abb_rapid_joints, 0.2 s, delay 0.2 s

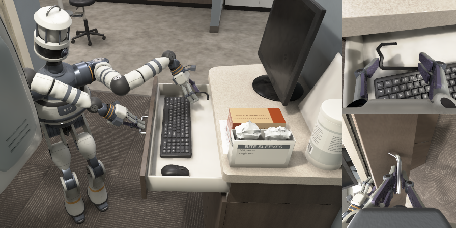R joints 149 -8 50 92 -48 -2 107, 438 216 52, 32 73 -61, -36 -50 -79, 9. L joints 117 -10 -102 107 -70 81 -54, 414 548 80, 49 37 -79, 69 -72 8, 94. Torso joints 404. Camera 1421 -287 949, -66 45 -60, 56 83 0
T_ROB_R: MoveAbsJ [148.9,-8.1,49.6,92.2,-48.3,-1.7,107.1], vmax, fine, tool0;
T_ROB_R: g_MoveTo 9.1;
T_ROB_L: MoveAbsJ [116.9,-10.0,-101.8,107.2,-69.8,81.3,-53.8], vmax, fine, tool0;
T_ROB_L: g_MoveTo 93.8;
Set_torso [404.0];

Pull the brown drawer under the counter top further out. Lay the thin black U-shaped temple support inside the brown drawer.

T_ROB_R: MoveAbsJ [148.8,-8.2,49.6,92.2,-48.3,-1.7,107.1], vmax, fine, tool0;
T_ROB_R: g_MoveTo 0.0;
T_ROB_L: MoveAbsJ [114.0,-5.4,-94.2,100.3,-64.4,73.4,-54.4], vmax, fine, tool0;
T_ROB_L: g_MoveTo 84.5;
